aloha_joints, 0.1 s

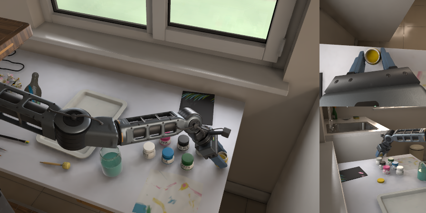R joints 95 79 -91 46 61 -51 -143, 545 -817 42, 14 -58 -81, -97 -23 0, 46. Torso joints 230. Camera -164 -840 932, 68 25 -68, 35 -94 0
[1.660, 1.374, -1.581, 0.802, 1.066, -0.884, -2.499, 0.49, 0.230]

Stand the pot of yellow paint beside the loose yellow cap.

[1.692, 1.424, -1.581, 0.900, 1.070, -0.947, -2.449, 0.46, 0.230]
